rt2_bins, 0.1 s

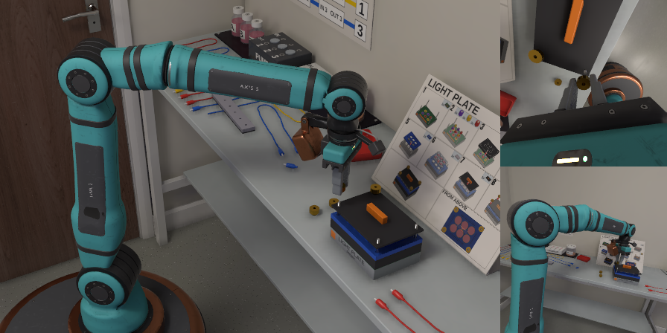R 551 -321 148, 0 0 -100, -76 -65 0, 24. Base. Camera -118 -1504 1110, 30 77 -56, 93 -37 -2

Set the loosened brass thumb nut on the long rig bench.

0 135 136 125 128 128 92 255 128 128 128
